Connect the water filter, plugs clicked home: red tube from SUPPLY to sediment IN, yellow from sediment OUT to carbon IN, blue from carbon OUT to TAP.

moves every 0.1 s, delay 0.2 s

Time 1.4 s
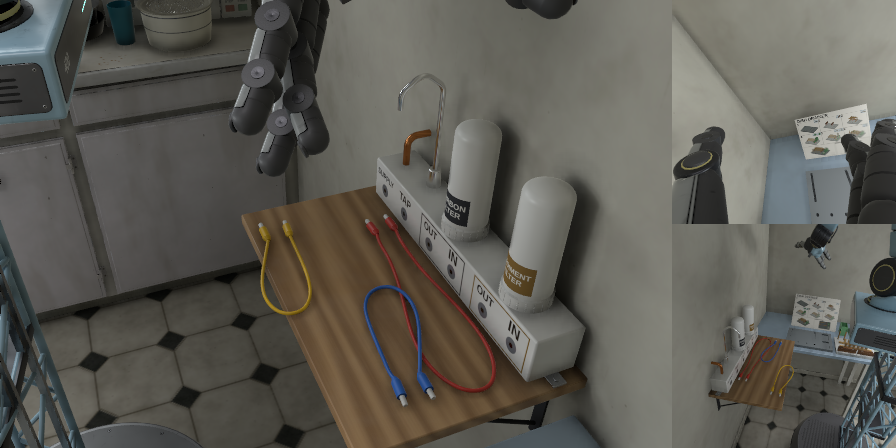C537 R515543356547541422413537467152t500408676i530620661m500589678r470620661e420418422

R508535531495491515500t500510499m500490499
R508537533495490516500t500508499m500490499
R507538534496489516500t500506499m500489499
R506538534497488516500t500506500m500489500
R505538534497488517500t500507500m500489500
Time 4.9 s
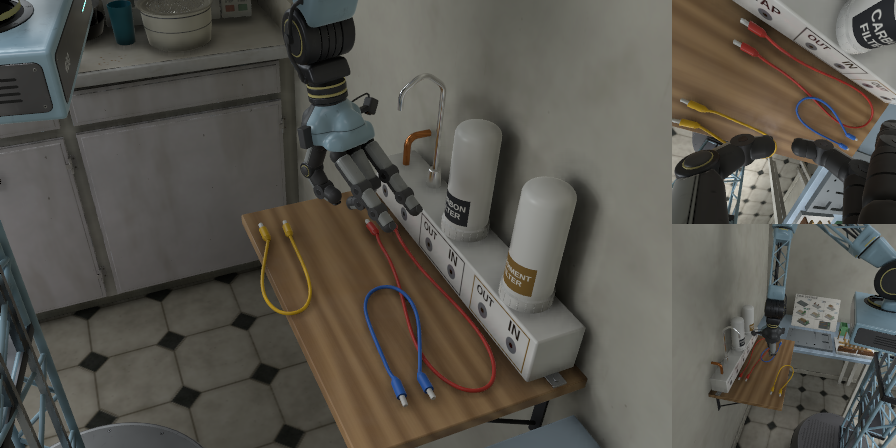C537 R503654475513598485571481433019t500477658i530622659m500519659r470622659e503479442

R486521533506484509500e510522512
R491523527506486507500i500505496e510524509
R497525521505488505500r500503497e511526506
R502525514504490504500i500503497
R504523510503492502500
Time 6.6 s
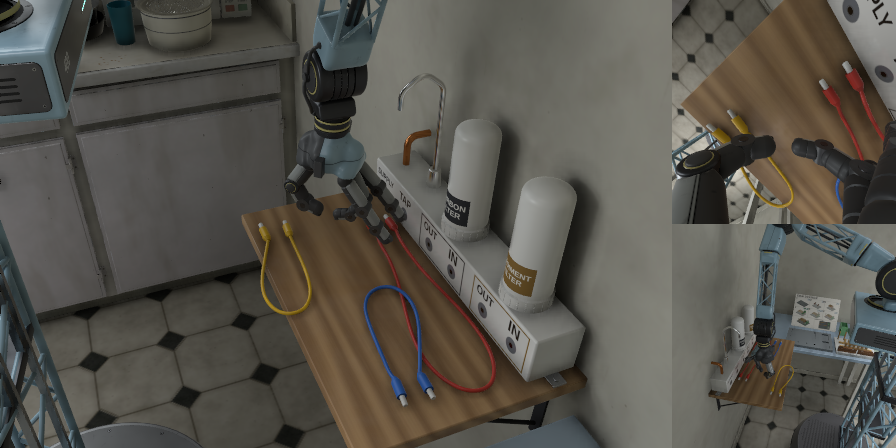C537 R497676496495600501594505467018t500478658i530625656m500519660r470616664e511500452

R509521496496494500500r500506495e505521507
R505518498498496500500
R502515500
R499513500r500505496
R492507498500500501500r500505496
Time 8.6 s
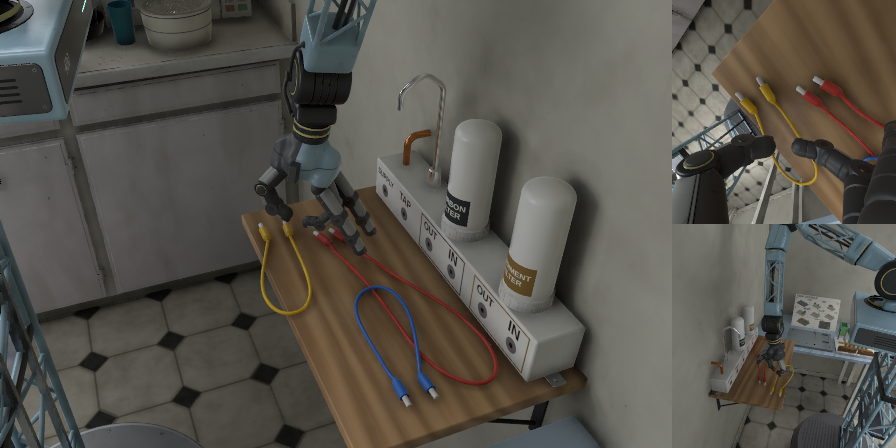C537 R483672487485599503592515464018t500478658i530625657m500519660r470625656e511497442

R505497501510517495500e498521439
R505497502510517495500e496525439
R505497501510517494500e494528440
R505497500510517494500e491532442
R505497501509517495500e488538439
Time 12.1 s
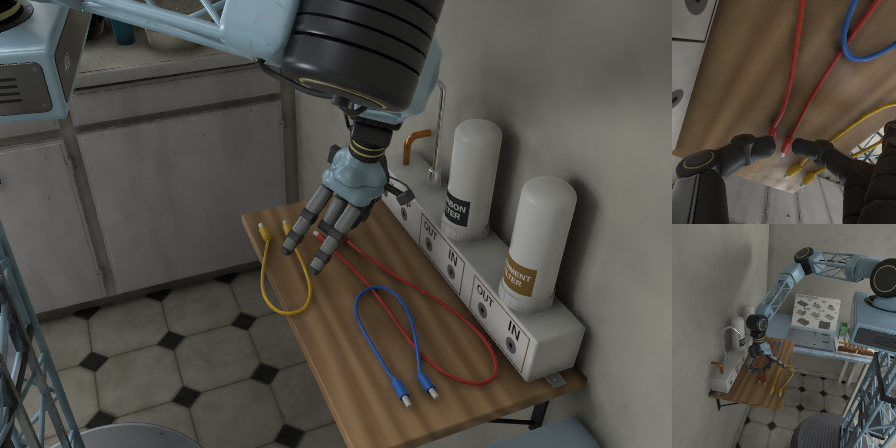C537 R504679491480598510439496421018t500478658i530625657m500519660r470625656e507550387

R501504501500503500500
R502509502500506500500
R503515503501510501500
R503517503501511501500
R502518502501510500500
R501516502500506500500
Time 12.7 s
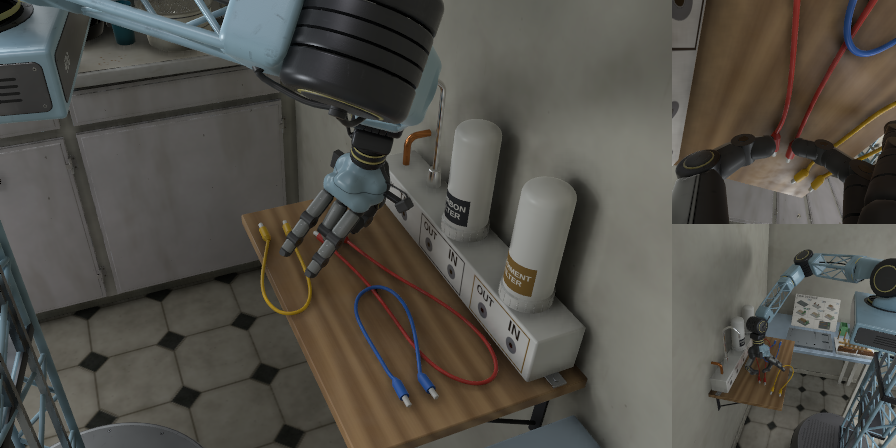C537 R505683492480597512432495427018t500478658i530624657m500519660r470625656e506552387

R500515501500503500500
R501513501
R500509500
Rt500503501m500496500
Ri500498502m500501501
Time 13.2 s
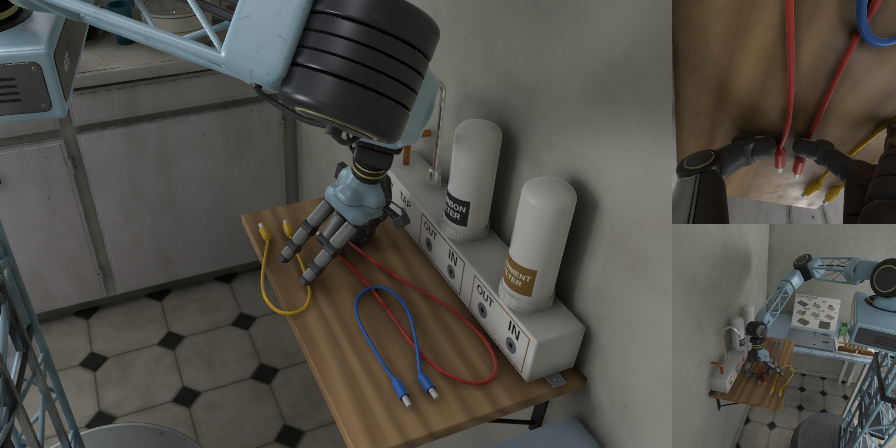C537 R506689493481597513426495433019t500479656i530627655m500521660r470625656e506558388

hold
Rt500502502
Rt500502502
hold
Rt500502502
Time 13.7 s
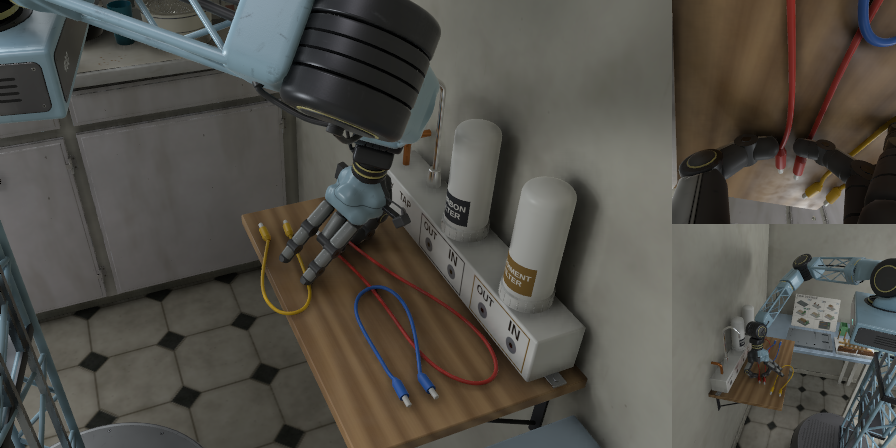C537 R506689493481597513426494433016t500482656i530627655m500521659r470625656e507558389

hold
Rt500502502
hold
hold
Rt500501502
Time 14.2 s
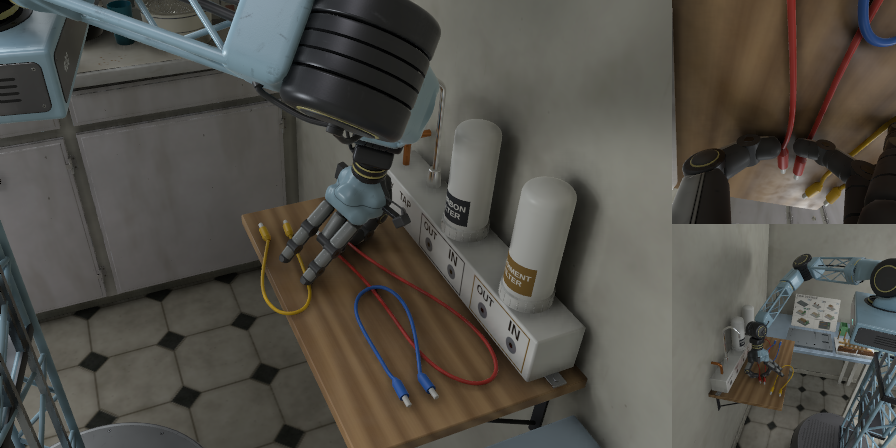C537 R506689493481597513426494433014t500485656i530627655m500521659r470625656e506558389

Rt500501502
Rt500501502
Rt500501502
Rt500501502
Rt500501502
Rt500501502
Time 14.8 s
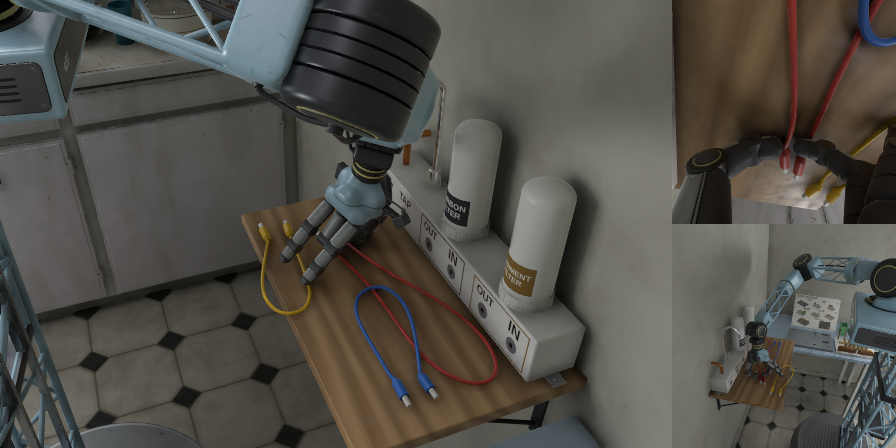C537 R506689493481597513426494433012t500487656i530627655m500521659r470625656e506558389

Rt500501502
Rt500501502
Rt500501502
Rt500501502
hold
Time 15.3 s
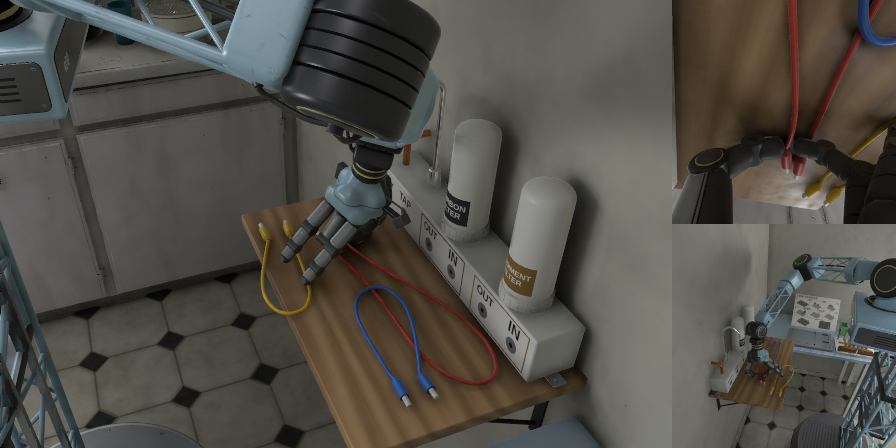C537 R506689493481597513426494433010t500488656i530627655m500521659r470625656e507558389

R499507498t500501502
Rt500501502
hold
Rt500501502
hold
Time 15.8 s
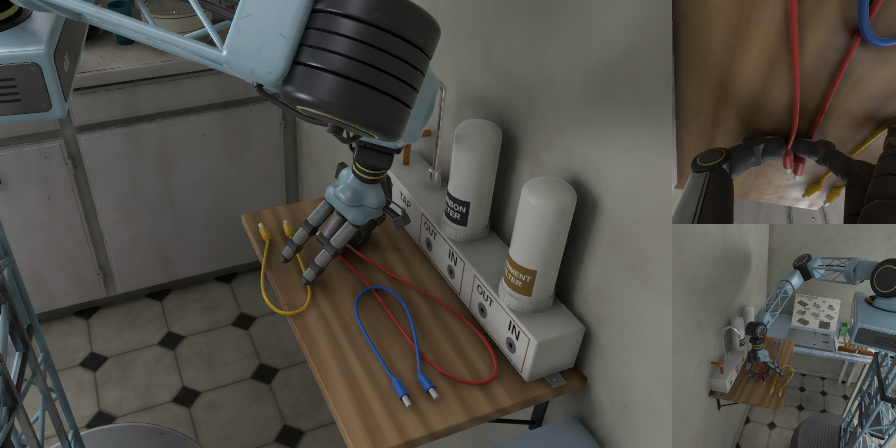C537 R506689493481597513426494433008t500490656i530627655m500521659r470625656e507558389

Rt500501502
Rt500501502
hold
Rt500500499i500497503m500494498r500499501
Rt500509493i500494506m500479489r500493506
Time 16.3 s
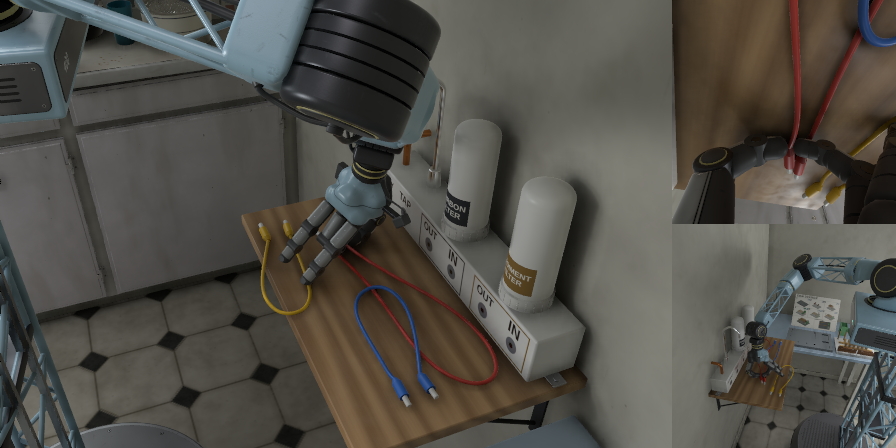C537 R506689493481597513426494433006t500492656i530627655m500521659r470625656e507558389

Rt500517487i500492507m500467478
Rt500519486i500491508m500466476r500493506
Rt500519487i500492507r500492506
Rm500468478r500492506
Rr500492506
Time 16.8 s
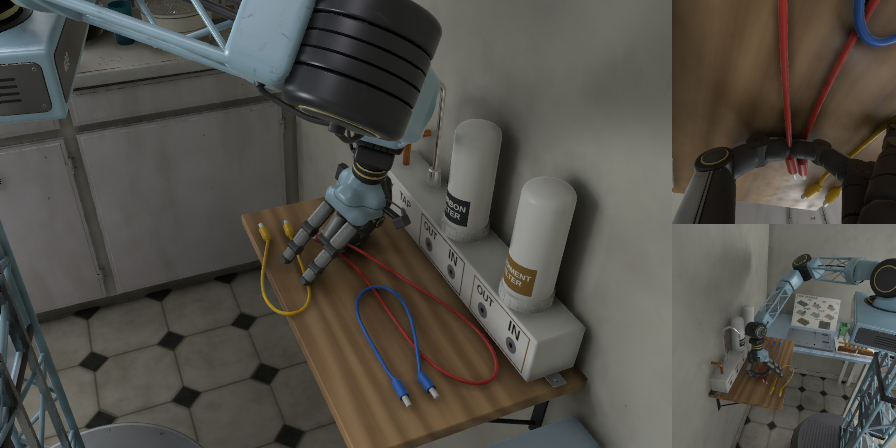C537 R506690493480597511426492433000t500495654i530626656m500516657r470619662e507558390

Rm500467478r500492505
R500503500r500492505e494507489
R500494500504501498500r500492505
R500483500503503498500t500519486m500467477r500492504
R500468500503505498500i500493506
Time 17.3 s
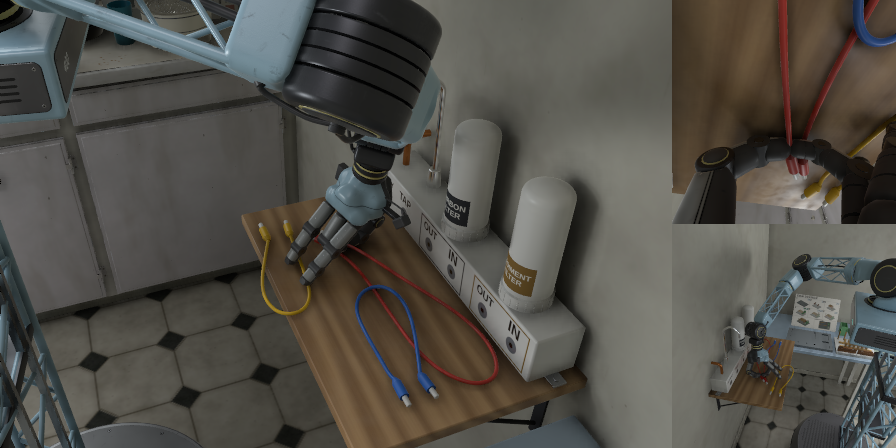C537 R506690492479597511426492433000t500495654i530626656m500516657r470607670e507558390

R501459499502506498500t500517488i500492506m500470480r500495502
R503458493504509498500t500515490i500492506m500474484r500492504e488476472
R505463487506512496500t500512493i500492506m500478488r500491504
R507471481508515494500t500513492i500492505m500477487r500494502
R508476479509516493500t500515489i500492505m500473483r500498500
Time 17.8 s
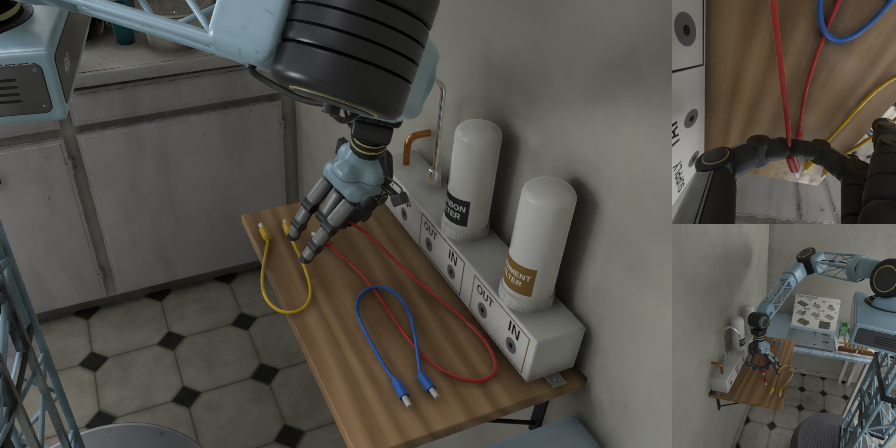C537 R507675492484597517420497440000t500495655i530614666m500516658r470597675e504549382

R509480479510516493500t500518487i500492505m500470479r500502499
R510481478510516493500i500492505e462502452
R510481478509516492500t500515490i500493504m500474484r500500501e459509453
R509481479509516492500t500512493m500478488r500498501
R509481479509516492500t500514491i500499500m500476486r500499500
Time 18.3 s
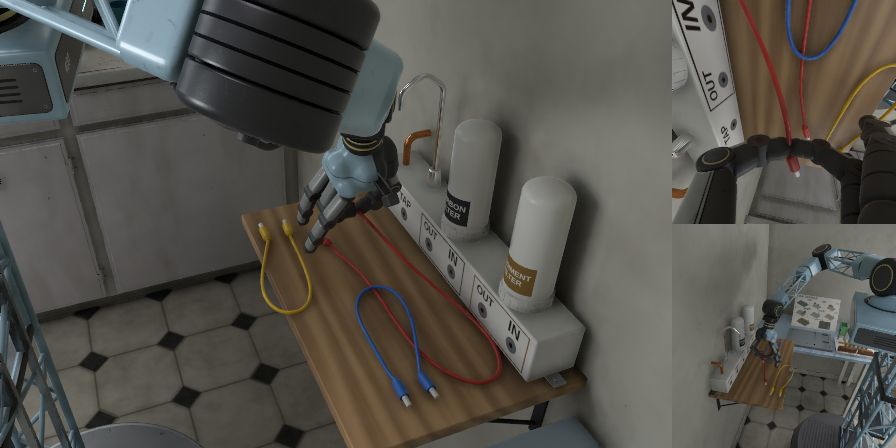C537 R512662482502594533408514464000t500495656i530603673m500516658r470592677e489544359

R509481479510516492500t500516489m500472482r500501499
R509481479510516493500t500519486i500499500m500469478r500503499
R509483479509516493500t500520484i500498501m500466475r500503499
R511485478508517494500t500521483i500497501m500465473
R511487477508518495500
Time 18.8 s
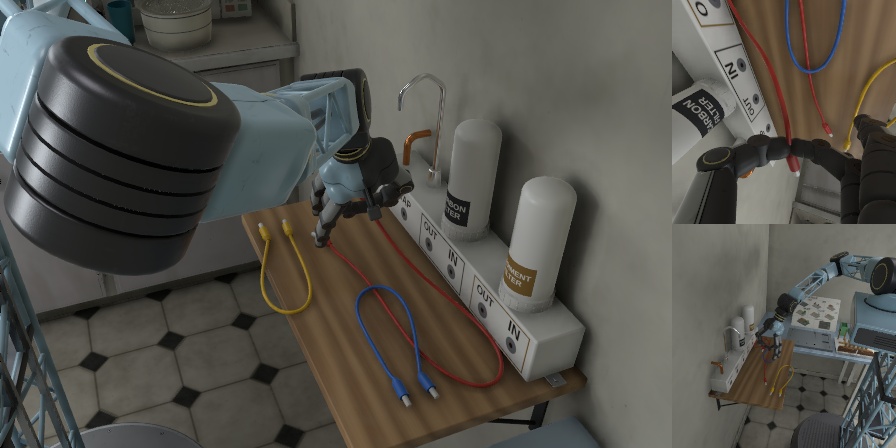C537 R517652471525586544405530495000t500495656i530599675m500516659r470592677e466553338

R512490475508518496500t500520484i500498501m500466475
R512493475507519497500i500498501
R513496474506519499500r500499500
R514499473506519501500t500517487i500497501m500470480r500498501
R514504471505519504500t500514490i500496501m500474484r500495502e471528498
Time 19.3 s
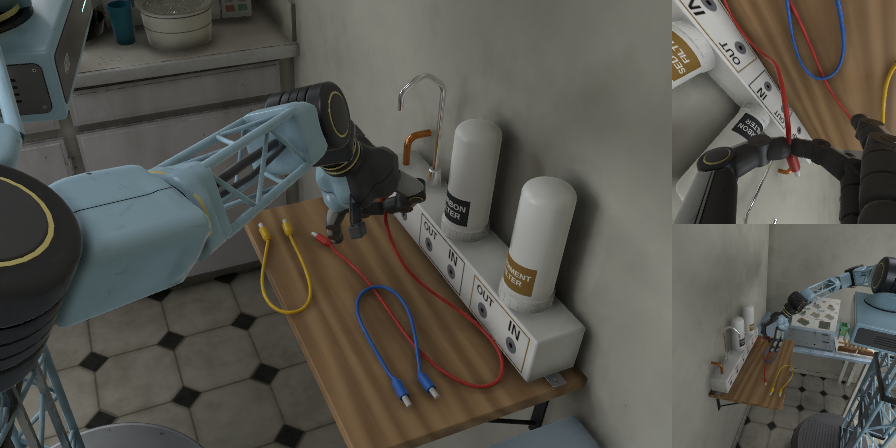C537 R524646459545578544411536528000t500496656i530595676m500516659r470594677e442569328

R514508471505519506500t500511492i500496502m500479488r500495502e478525501
R514512472504518508500t500509494i500498501m500482491r500498501
R514515472503517509500t500511493i500501500m500480489r500502499
R514519473502516512500t500510493i500502499m500482490r500503498
R514522473501515513500i500503498r500503498
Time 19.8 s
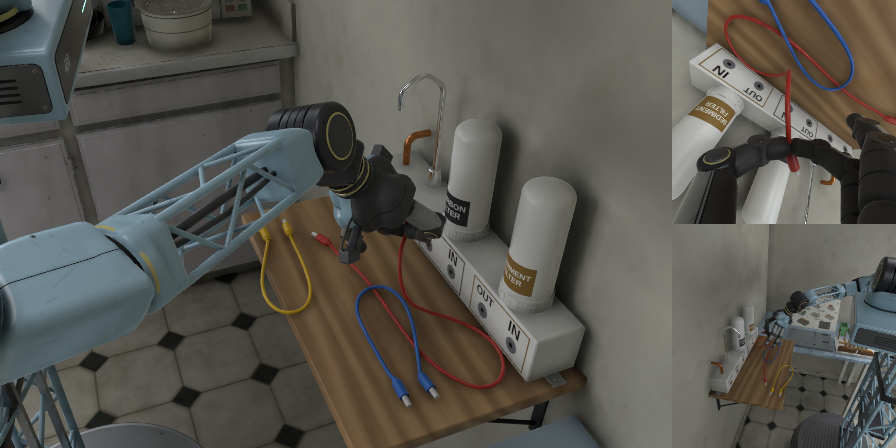C537 R531648444552578535423525558000t500495657i530591678m500516659r470589679e429581326

R514524473501514515500r500503499
R513525473501513515500i500502499e513500505
R513525473501513515500t500511492m500480488
R512526474501513515500t500510493m500482490
R513526474501513516500
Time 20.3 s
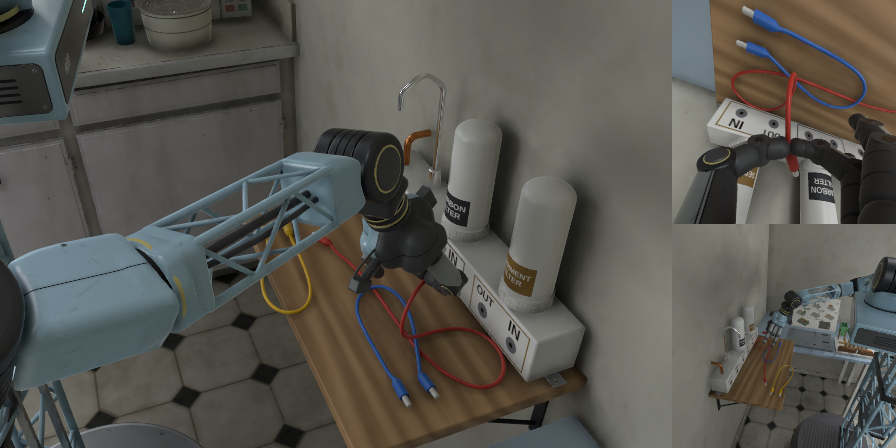C537 R537659431540588526437506577000t500495657i530593677m500516659r470594676e433581328

R513526474501513515500
R513525476501513514500
R513524480501511512500
R514522489501508508500t500511492m500480488e520500509
R513521497500506504500t500510493m500482490e522493508
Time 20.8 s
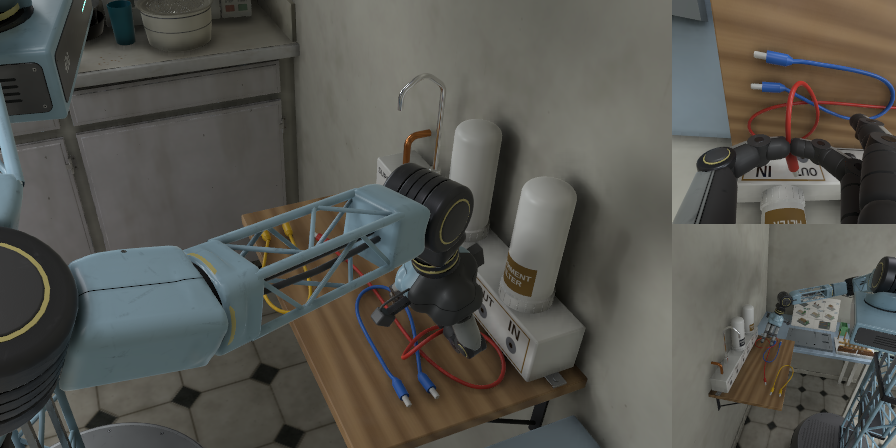C537 R543672418521595522456489589000t500495657i530594676m500516659r470594677e441582331

R512518502499505501500t500511492m500480488e519495508
R511515504
R507510503500502499500
Rt500510494m500482490
R501500500
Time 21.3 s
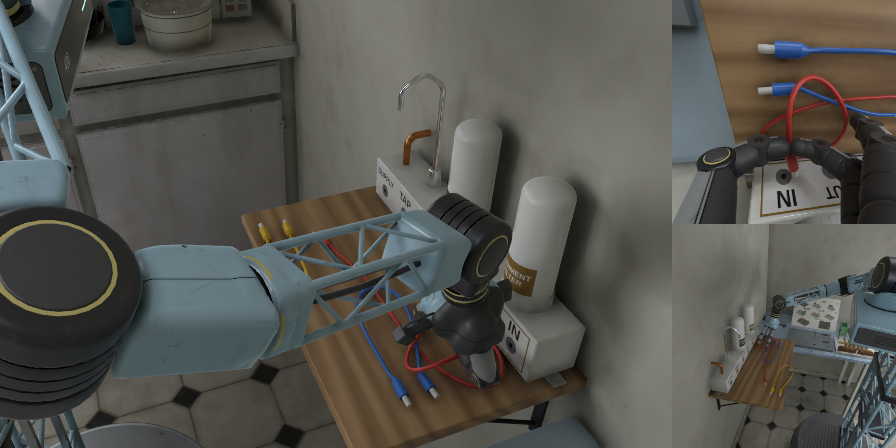C537 R549682416515597521466485593000t500495657i530594676m500516659r470594677e450581336

R500500501t500510493
hold
hold
hold
R506502495
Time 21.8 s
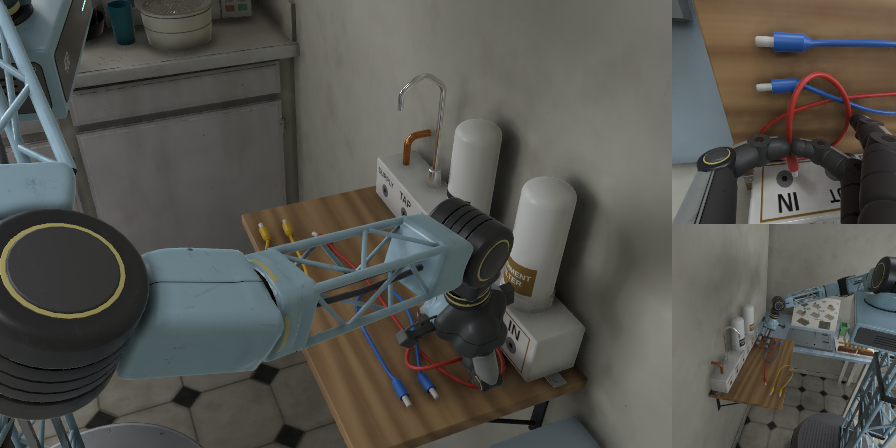C537 R550683417516596521467485593000t500495657i530594676m500516660r470594677e451582336

R511503491
R511503492
R505501496
hold
hold
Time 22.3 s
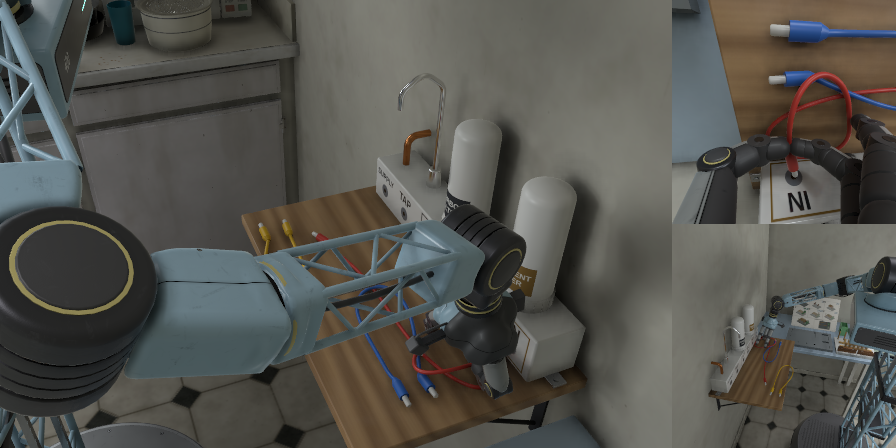C537 R553684414516596521467485593000t500495657i530595676m500516660r470594677e452582337

hold
R501501500
R502502500
R504502501
R505502502
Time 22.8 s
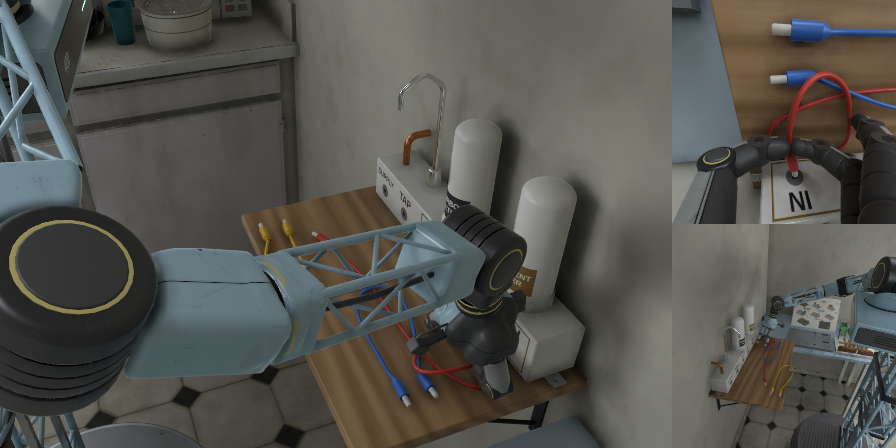C537 R553684414516596521467485593000t500495657i530595676m500516660r470594677e452582337

R505501503
R504501503500499500500
R503498504500496499500t500513491m500478486
R501495505500494499500t500515489m500475483
R499494506500494499500t500517487m500471480
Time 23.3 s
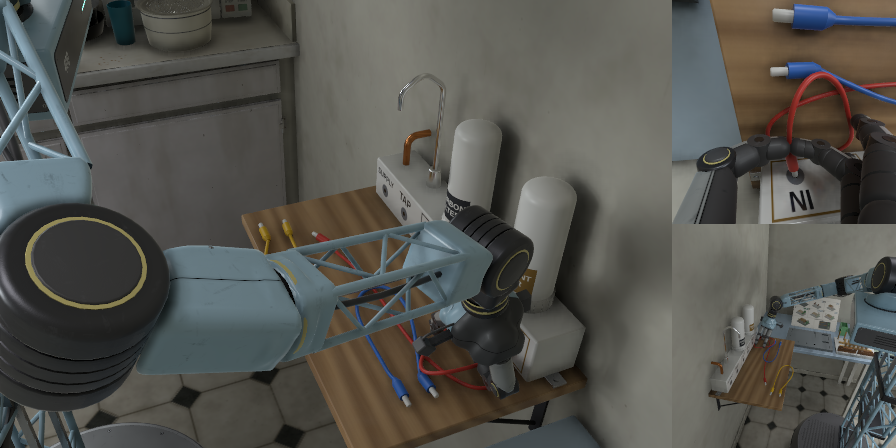C537 R556685415516596521466485593000t500495657i530595676m500516660r470594677e454582338

R499494506500495499500t500519485m500468477
Rt500521483m500465474
R502497503500498499500r500501499
Rt500522483i500501500m500465473
Rt500521483m500466474
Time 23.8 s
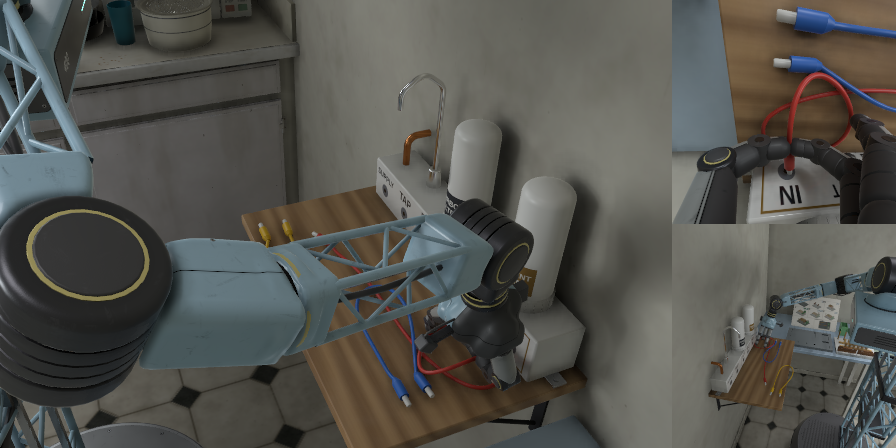C537 R555683417515596522459486590000t500496657i530595676m500515659r470594677e455581338

Rt500519485i500501499m500468477r500502499
Rt500517487i500502499m500471480r500503499
Rt500518487i500503498m500470479r500503499
Rt500518486r500503499
R501499501i500502499m500469478
R497499500t500519485m500468477
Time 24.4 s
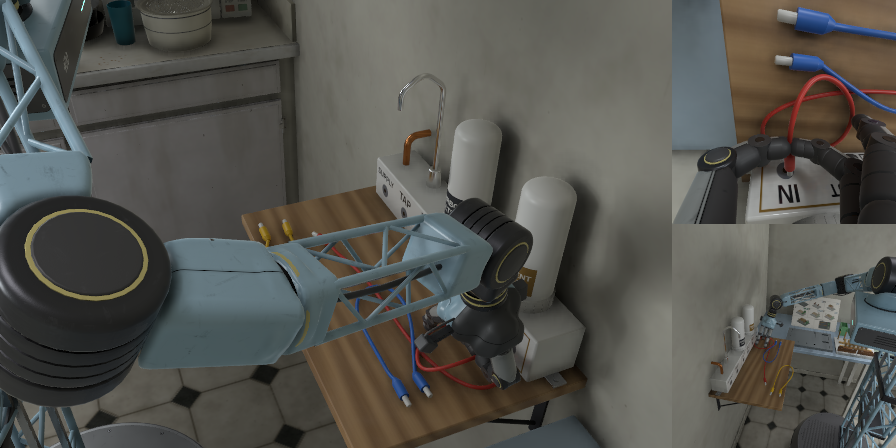C537 R555683417515596523457486589000t500496657i530597675m500515660r470598675e455580338

R496499497
R496500494t500519486i500498501r500498501e494502497
R498500494t500516489i500494503m500473482r500494503
Rt500513491i500491504m500477486r500492503
Rt500510493i500493503m500481489
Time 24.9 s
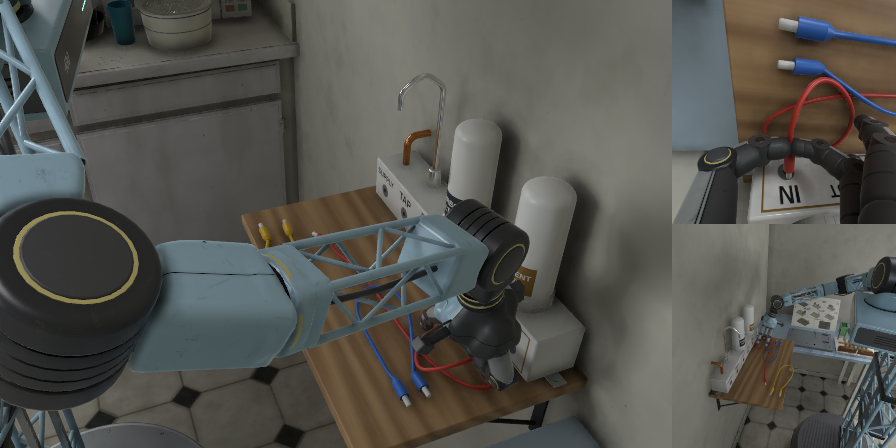C537 R553682415516596523457486589000t500496657i530598675m500515660r470598675e453580337

Ri500498501r500498501
Ri500501499r500501500
Ri500503499r500502499
hold
R500501500r500501499
R499504499
R499506499r500501500
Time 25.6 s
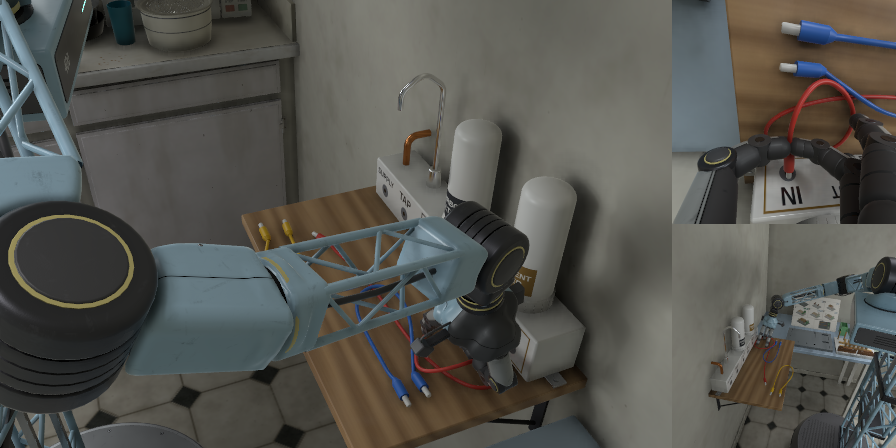C537 R553683415516596523458486589000t500496657i530594677m500515660r470593677e452581337

R499505499
R500502500
hold
Rt500512492m500479487
Rt500511492m500481488
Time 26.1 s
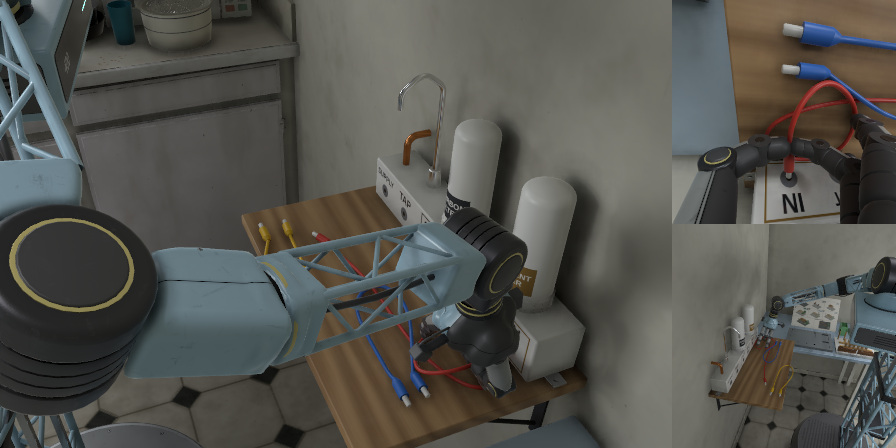C537 R553684415516596523458486589000t500496657i530594677m500515660r470594676e452582337

Rt500511493m500481489
hold
R501501501
R503501502
R504502503
R505502503
R505502503
R505501503
R503500503
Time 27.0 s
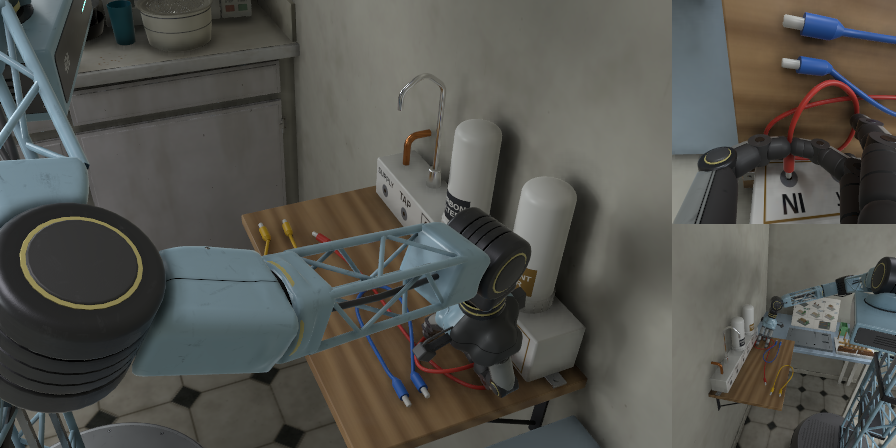C537 R554685415515596523458485589000t500496657i530595676m500515660r470594676e454582338

R502497503
R500495503
R500493504t500511492m500480488
R500494503t500514490m500477485
R501496502500500500500t500515489m500474483
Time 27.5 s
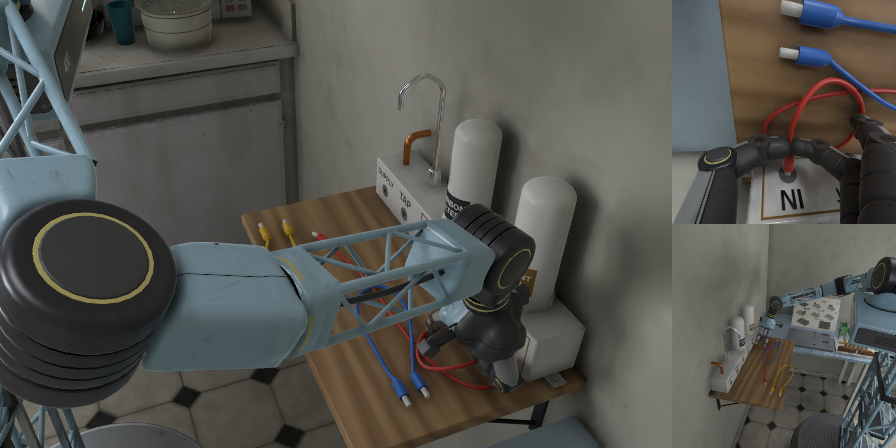C537 R556684417515596523458486589000t500496657i530594677m500515660r470594676e455582339

R501498501t500513491i500502499m500478486r500503499
Rt500511493i500506497m500481489r500506497
Rt500510493i500509495m500482489r500509496
Ri500509495m500481489r500509495
R501499501t500511492i500508496m500480488r500507496
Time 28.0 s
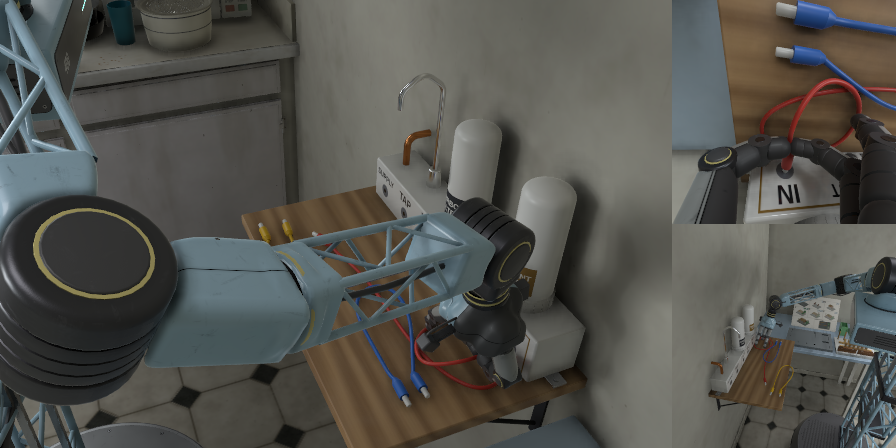C537 R555683417515596522458486589000t500496657i530596676m500515660r470597675e456581339

Rt500512492
R504498502m500479487
R506497502t500512491m500478486r500501499
R509497503t500513491
R509498504t500511492m500480488
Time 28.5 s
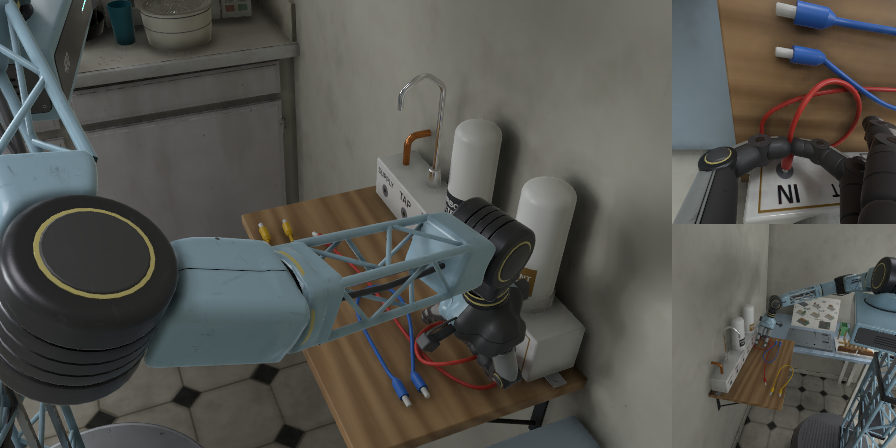C537 R555683417515596522458486589000t500496658i530607670m500515660r470606670e456581339

R510498505i500501499m500481489r500501499
R512498505m500480488e507503506
R514499506
R514498506t500512491m500479487
hold
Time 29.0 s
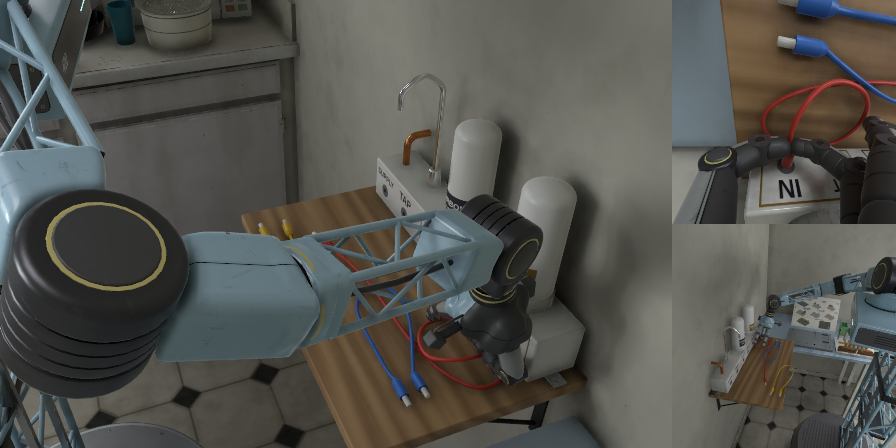C537 R558683418515596522457486589000t500496658i530608670m500516660r470607669e458581340

R512495505t500513491i500499501m500477486r500500501
hold
R511495505t500514490i500498501m500476485r500499501
R507496504
R502496502t500514489i500498501m500475483r500498501
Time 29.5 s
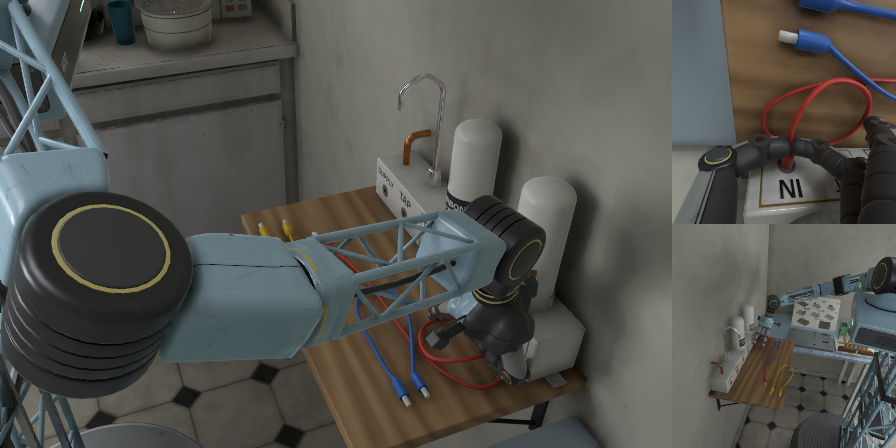C537 R558683418515596522457486589000t500496658i530608670m500516660r470608669e458581341

R499497500
R496498500t500515488i500499501m500474482r500498501
R496498500t500516488i500499501m500473482
Ri500498501m500473481r500498501
R497499499t500516487m500472480r500498501
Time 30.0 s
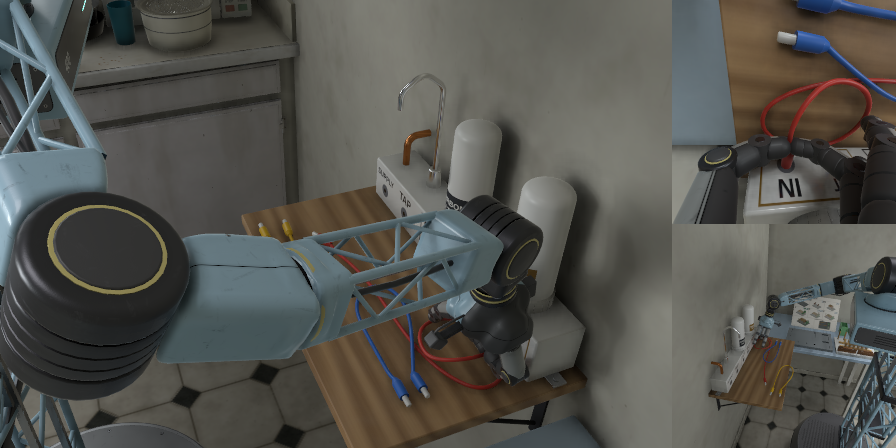C537 R558683418515596523457486589000t500496658i530605671m500515661r470606671e457581340

Rt500517487m500471480
Rt500517486i500499500m500471479r500498501
Ri500499501m500470478
Rt500518486i500499501r500498501
R499499500t500513489i500502499m500474482r500502499
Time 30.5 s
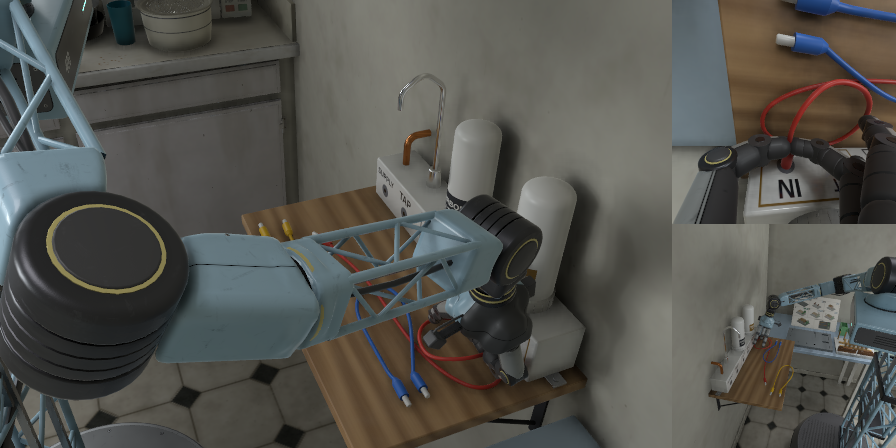C537 R558683418515596522458486589000t500496658i530603672m500515661r470603672e457581340

R500499500t500499495i500512492m500487491r500512493
R501499500t500486499i500516489m500501498r500519487
Rt500482501i500516489m500506500r500518487
R498491498500498500500t500483501i500512491m500507500r500512490
R494482497500496500500t500490501i500508494m500505500r500506495e494491492
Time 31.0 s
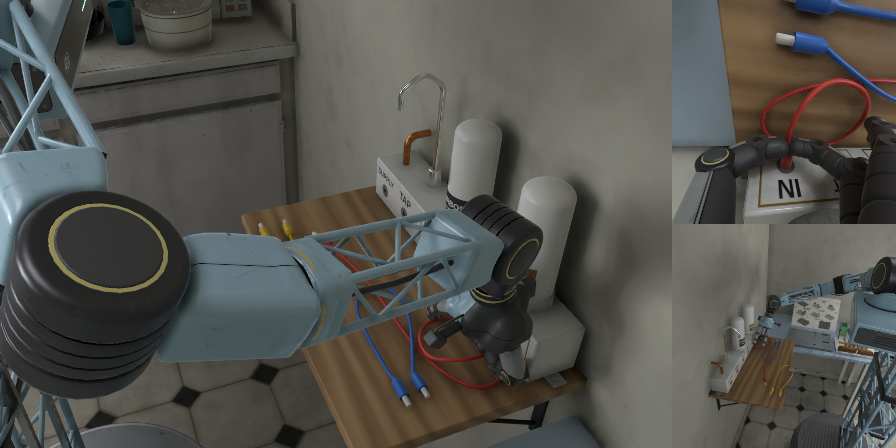C537 R558683418515596522458486589000t500492657i530612667m500514660r470613666e458581340

R489472502500493497500t500497500m500502500e489487488
R483469509499490494500m500500501e485486486
R480472516499488490500m500499500
R479480524499487487500i500502498
R479485528500488485500
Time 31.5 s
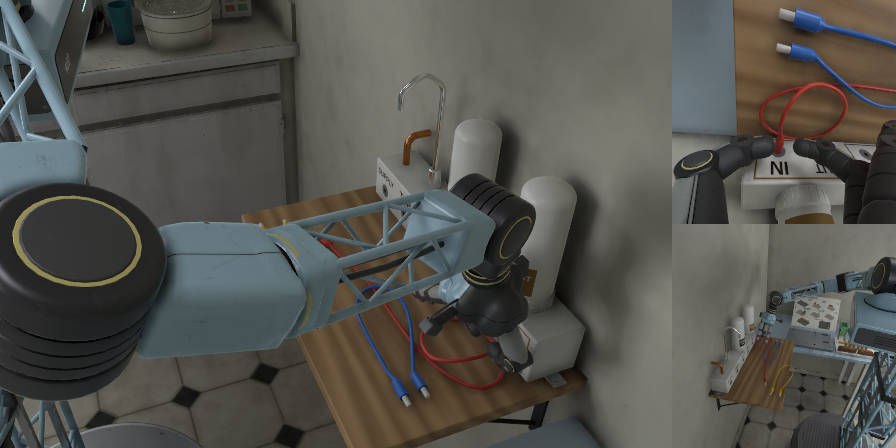C537 R554673419517596523449489585021t500477658i530623658m500521660r470625657e454576336

R479486530500488484500e477508491
R478486529500488484500e475512492
R478486530500488484500
R478486530500488484500
R478487530499487484500
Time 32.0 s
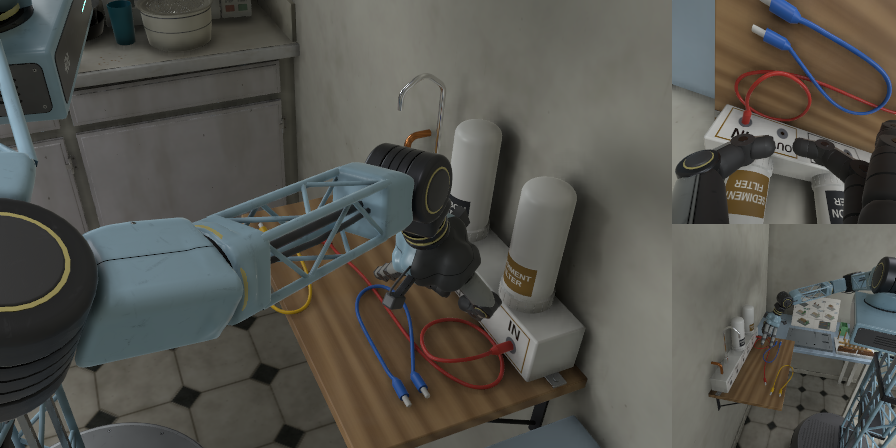C537 R544664432536589527432506573020t500477658i530623659m500520660r470625657e443577330

R477489530499485486500
R476491532498484488500
R476494532497483490500
R476496532496482492500
R476499531496482495500
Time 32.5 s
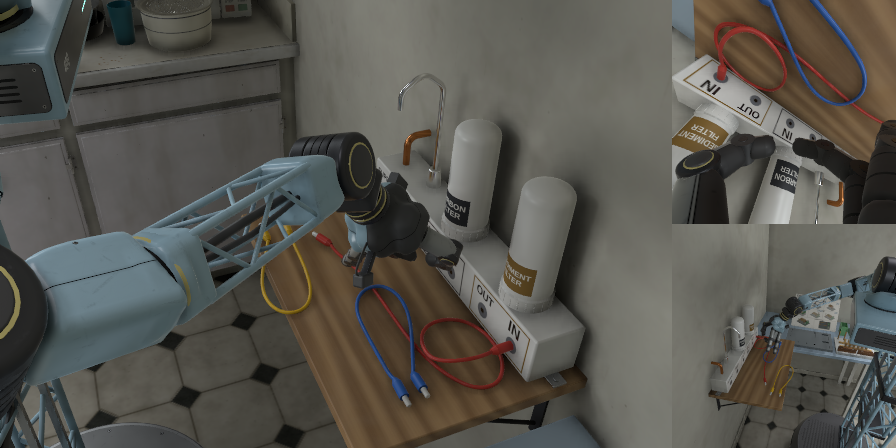C537 R534658447550579535421526555020t500477658i530623659m500520660r470625657e435582329

R477501531495481498500e525483504
R478503529494481500500e534476507
R479505528493481502500e543470511
R480507526492482504500
R482509525491483506500
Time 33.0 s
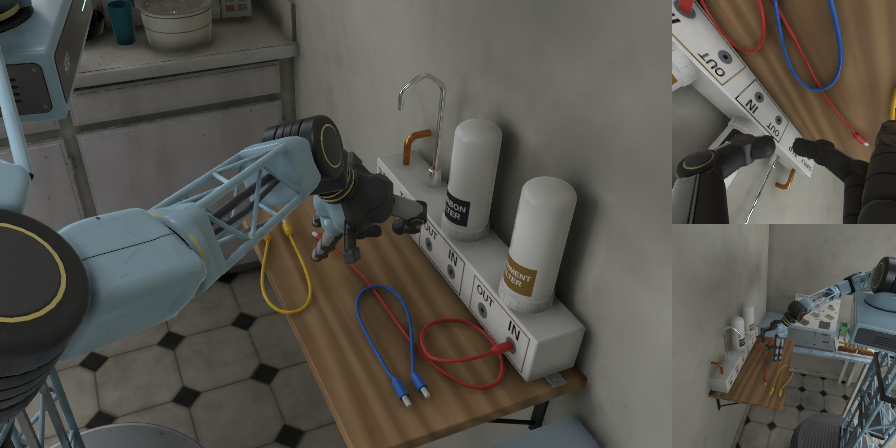C537 R522658462545578544411537525020t500477658i530623659m500520660r470625657e444576331

R483509523491483507500
R484510522491484508500
R484511522490484508500e555465537
R485511522490484508500e553470543
R485511522490484508500e550474547
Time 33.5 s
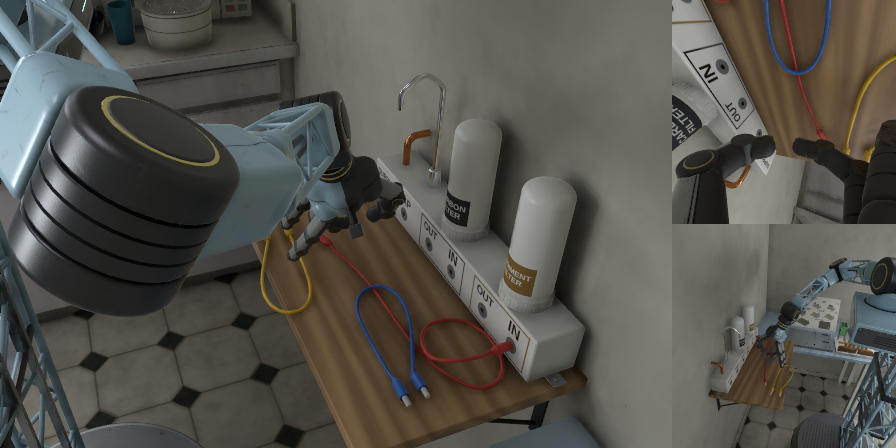C537 R512662475524588542405530492020t500478658i530623659m500520660r470625657e470559342

R485511521490485509500e547475549
R484512522490485509500e544481553
R485512522490484508500e540485554
R484513523490484508500e535493552
R485512522490485508500
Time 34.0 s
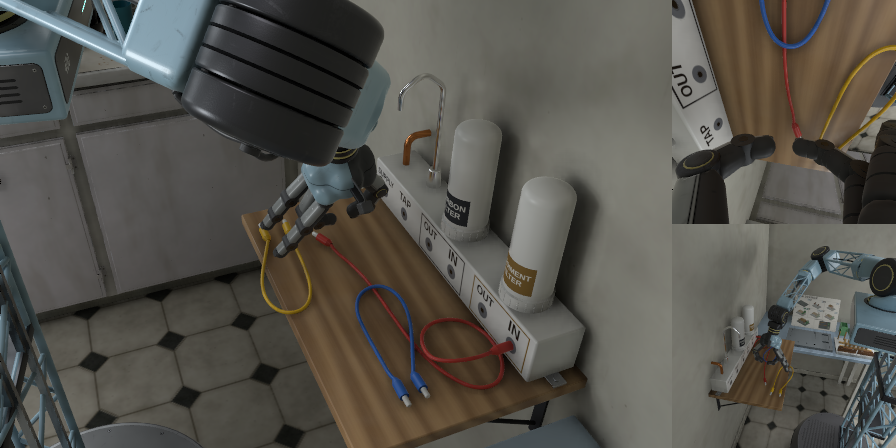C537 R503668486501596529408513463020t500478658i530623659m500520660r470625657e494546365

R488514517493487506500
R494517509496489503500
R497514502498493501500
R499507500
R500501501500499500500
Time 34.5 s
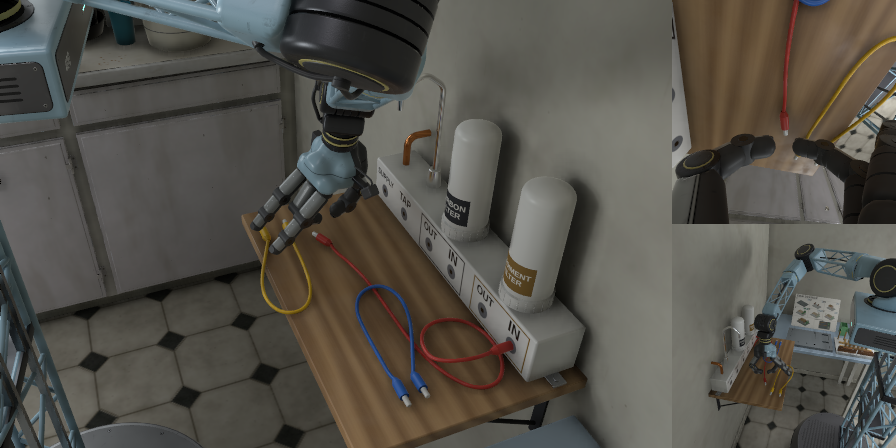C537 R496676495485598515420497441020t500478658i530623659m500520660r470625657e507546387

R500500500
hold
hold
hold
R502506497500498500500
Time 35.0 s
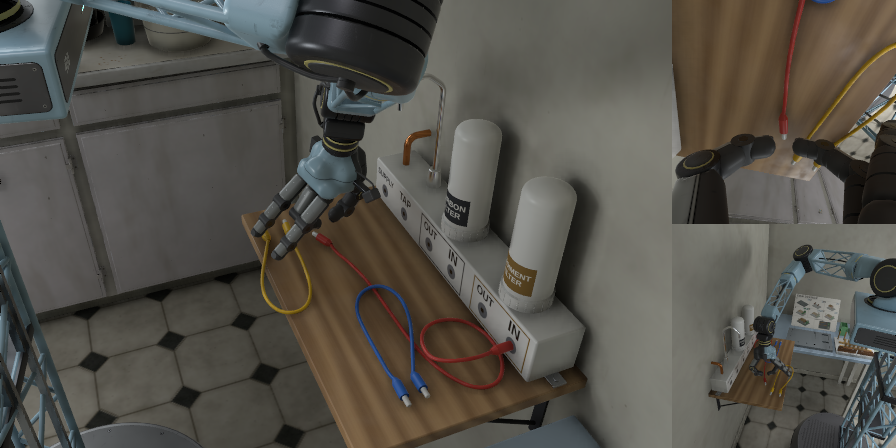C537 R496677495484598514422496438020t500478658i530623659m500520660r470625657e508547389

R505513493500496500500
R507518489500495501500
R507519489500495501500e497512495
R506518492500496501500
R503515495500497500500
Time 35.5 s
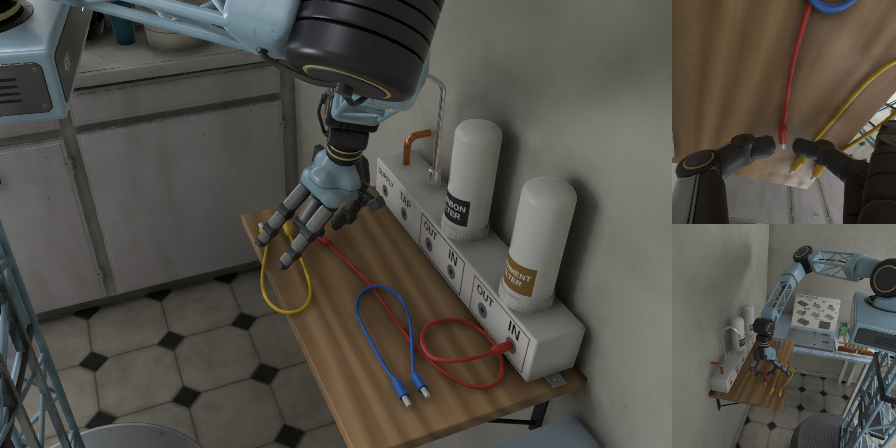C537 R497682492483598513424496435020t500478658i530623659m500520660r470625657e507548388

R502513498
R500512499
R499508500500500500500
R499504499
Rt500502501i500502498m500497500
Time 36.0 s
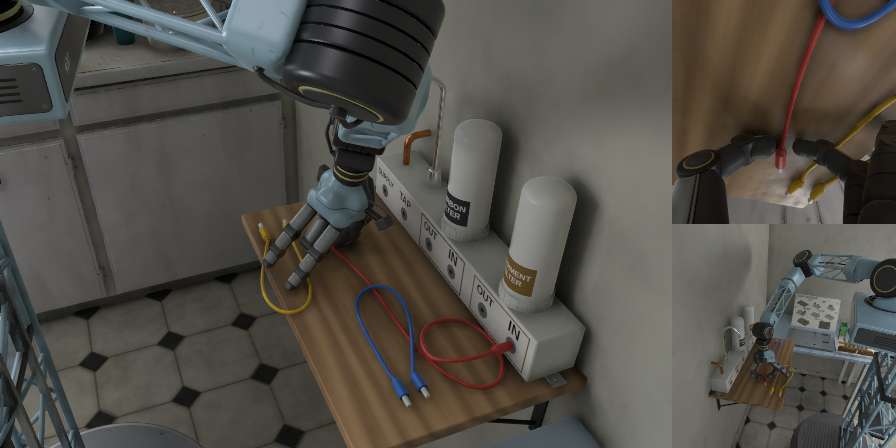C537 R499689490482598513427495431019t500478657i530623659m500520660r470625657e507553388

Rt500503502m500496501
Rm500496501
Rt500503501m500496500
Rt500503501m500495500
hold
